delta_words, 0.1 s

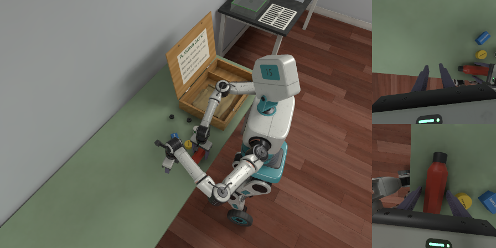R 95 1594 896, 0 100 0, -82 0 57, 82. L -90 1379 690, -14 99 5, 35 1 94, 34. Base. Camera 1621, 0 81 58, 100 0 0

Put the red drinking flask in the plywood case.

R right 0 tipaway 0 close 40 L tipaway 0 B500500500
